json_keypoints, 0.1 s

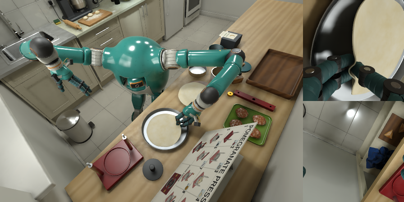R 406 -182 1157, 0 1 -100, 0 100 1, 126, tips 0 -75 146, 12 74 147, -12 74 147. L 390 318 943, 14 -51 -85, 24 -81 53, 0, tips 0 5 147, 12 -7 148, -12 -7 148. Base. Camera 806 350 1658, -59 -23 -78, -21 97 -12
{"right": {"points": [405.4, -182.8, 1276.8, 405.7, -255.2, 1156.4, 406.0, -109.1, 1157.2], "thumb": [0.0, -74.9, 145.6], "index": [11.5, 73.6, 146.7], "middle": [-11.5, 73.6, 146.7]}, "left": {"points": [373.1, 379.1, 1044.6, 392.9, 310.0, 948.0, 388.0, 326.2, 937.4], "thumb": [0.0, 4.9, 146.9], "index": [11.5, -7.3, 148.1], "middle": [-11.5, -7.0, 147.8]}, "base": [0.0, 0.0, 0.000]}

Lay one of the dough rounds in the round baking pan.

{"left": {"points": [373.1, 379.1, 1049.6, 392.9, 310.0, 953.0, 388.0, 326.2, 942.4], "thumb": [0.0, -3.3, 143.3], "index": [11.5, -0.5, 145.3], "middle": [-11.5, -0.5, 145.1]}, "base": [0.0, -0.2, 0.000]}
